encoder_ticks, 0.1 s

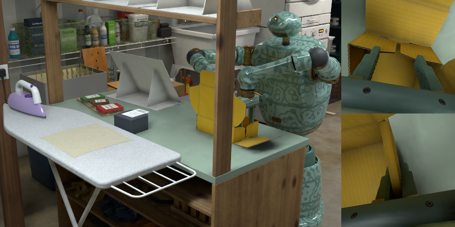R joints 109 27 -104 107 -145 93 58, 571 -103 848, 44 -6 -90, -3 -100 6, 12. L joints 130 23 -123 88 -87 84 118, 563 130 904, -2 -1 -100, 100 -3 -2, 60. Torso joints 204. Base. Camera 2170 1444 1614, -63 -71 -31, -75 66 0
3285,2361,868,3268,400,3107,2708,12,3530,2307,652,3052,1055,3004,3387,60,204,0,0,2048

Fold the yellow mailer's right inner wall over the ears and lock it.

3280,2347,845,3263,372,3115,2722,22,3525,2305,650,3049,1054,3002,3386,61,203,0,0,2048
